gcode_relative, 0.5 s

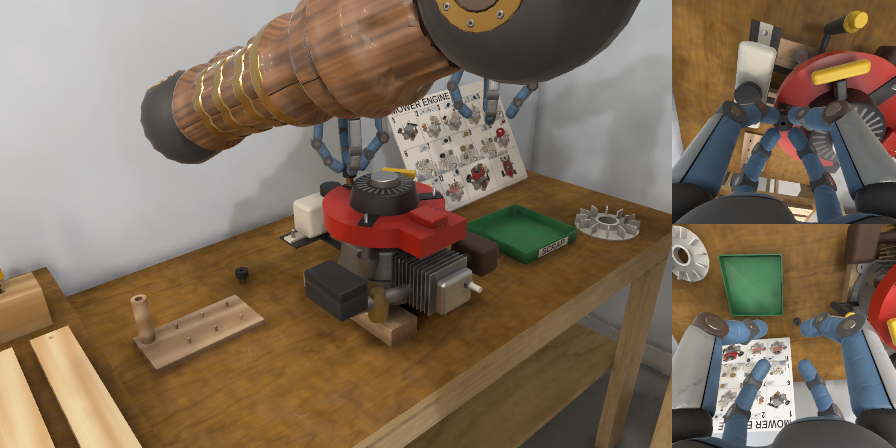R 674 -300 1052, 0 0 -100, 64 76 0, 65, tips 0 -42 178, 42 0 179, 0 42 179, -42 0 179. L 709 10 992, 0 1 -100, -35 -94 -1, 23, tips 0 21 177, 21 0 177, 0 -22 177, -21 1 177. Base. Camera -173 508 1373, 79 -41 -45, -48 -88 -4

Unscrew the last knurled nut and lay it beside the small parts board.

T1 G91 G1 X0.0 Y0.1 Z0.0 A0.0 B0.0 C0.0 S64.5
T2 G91 G1 X0.2 Y0.0 Z0.4 A-0.2 B-0.1 C-51.5 S32.7
T2 M100 (thumb) 0.0 4.7 1.3
T2 M100 (index) 4.5 -0.1 1.2
T2 M100 (middle) 0.2 -5.5 1.2
T2 M100 (ring) -5.2 -0.4 1.0
